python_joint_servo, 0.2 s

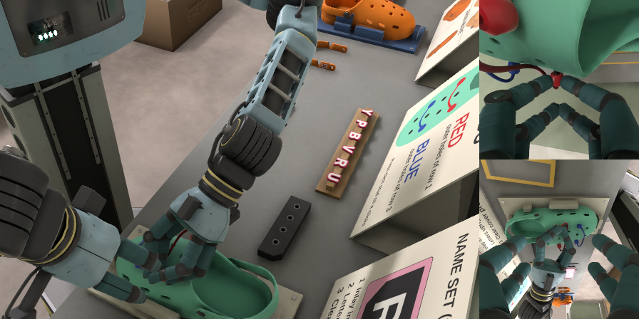R joints 99 45 -94 78 -61 88 12, 520 -187 241, -15 38 -91, -93 -37 0, 70, tips 19 -43 131, 19 43 131, -19 43 131, -19 -42 131. L joints 78 20 -97 82 -64 36 45, 491 -116 120, 0 -76 -65, 100 4 -5, 6, tips 18 8 129, 19 -14 130, -19 -5 130, -19 5 130. Torso joints 702. Base. Camera 854 -295 718, -53 48 -69, 67 74 0
right.servo_j([1.731, 0.789, -1.647, 1.366, -1.057, 1.542, 0.202])
right.gripper.move(0.070)
right.move_thumb(0.019, -0.043, 0.131)
right.move_index(0.019, 0.043, 0.131)
right.move_middle(-0.019, 0.043, 0.131)
right.move_ring(-0.019, -0.042, 0.131)
left.servo_j([1.368, 0.355, -1.696, 1.425, -1.108, 0.637, 0.785])
left.gripper.move(0.006)
left.move_thumb(0.018, 0.008, 0.129)
left.move_index(0.019, -0.014, 0.130)
left.move_middle(-0.019, -0.005, 0.130)
left.move_ring(-0.019, 0.005, 0.130)
torso.move(0.702)
base.move(0.000, 0.000, 0.000)

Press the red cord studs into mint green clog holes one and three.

right.servo_j([1.730, 0.784, -1.647, 1.361, -1.057, 1.543, 0.201])
right.move_ring(-0.019, -0.043, 0.131)
left.servo_j([1.363, 0.356, -1.695, 1.419, -1.107, 0.642, 0.776])
left.gripper.move(0.000)
left.move_thumb(0.019, -0.013, 0.117)
left.move_index(0.019, 0.020, 0.109)
left.move_middle(-0.019, 0.026, 0.107)
left.move_ring(-0.019, -0.025, 0.107)
